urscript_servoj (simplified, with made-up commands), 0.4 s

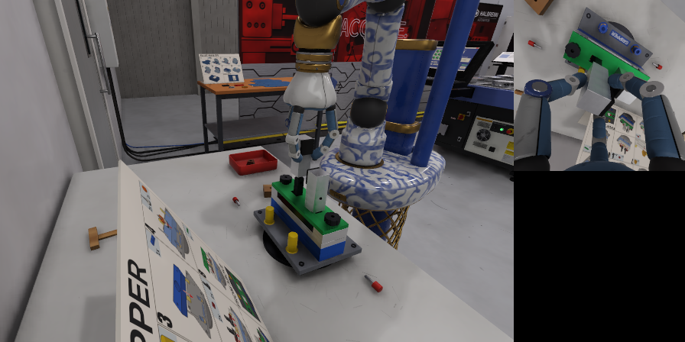R joints -27 19 -17 88 5 75 -63, 506 106 201, 0 -2 -100, 30 96 -2, 31, tips 0 -26 146, 19 10 146, -19 11 146. Torso joints 487. Base. Camera 899 411 394, -60 -67 -44, -75 66 2
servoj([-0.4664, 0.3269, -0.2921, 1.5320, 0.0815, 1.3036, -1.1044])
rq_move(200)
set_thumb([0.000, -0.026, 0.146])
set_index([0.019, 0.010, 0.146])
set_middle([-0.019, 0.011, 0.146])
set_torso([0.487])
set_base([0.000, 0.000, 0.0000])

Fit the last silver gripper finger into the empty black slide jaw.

servoj([-0.4698, 0.3403, -0.2884, 1.5836, 0.0711, 1.2414, -1.0981])
rq_move(226)
set_thumb([0.000, -0.021, 0.144])
set_index([0.011, 0.007, 0.143])
set_middle([-0.012, 0.007, 0.143])
